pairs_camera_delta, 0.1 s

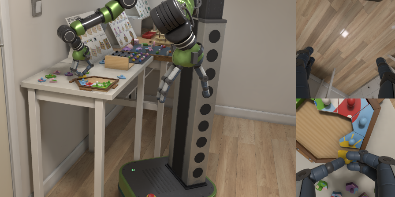R -333 -118 1845, -1 92 40, -77 25 -59, 2, tips 0 -10 129, 12 9 130, -12 9 130. L 104 -12 1044, -6 93 35, 92 -8 38, 126, tips 0 75 145, 12 -74 147, -12 -74 147. Base. Camera 589, 6 -93 -35

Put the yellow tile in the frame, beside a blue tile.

R: position x=+0 y=+6 z=+1 rotation rx=-0.4 ry=+0.8 rz=+0.0 grip=-2 thumb thumb_x=+0 thumb_y=+1 thumb_z=+0 index index_x=+0 index_y=-1 index_z=+0 middle middle_x=+0 middle_y=+0 middle_z=+0 | L: position x=+0 y=+0 z=+0 rotation rx=-0.1 ry=+0.0 rz=+0.0 | base forward=+0 left=+0 turn_left=+0.0
